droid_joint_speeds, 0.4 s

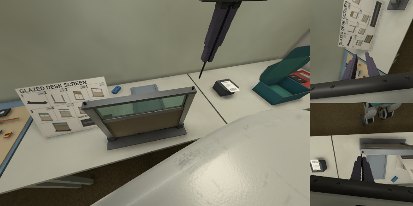R joints -13 123 45 109 -49 103 -114, 329 -314 439, -1 -1 -100, 41 91 -1, 4. L joints 77 98 -54 128 -89 69 -46, 441 376 358, 64 -12 -76, -76 -20 -62, 27. Torso joints 399. Base. Head -28 50. Camera 138 -36 583, 57 -30 -77, -47 -88 0

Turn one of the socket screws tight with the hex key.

[-0.02, -0.02, -0.01, 0.06, -0.03, -0.05, -0.01, 1.00, 0.00, 0.00, 0.00, 0.00, 0.00, 0.00, 0.00, 0.79, 0.000, 0.000, 0.000, 0.000, 0.00, 0.00]
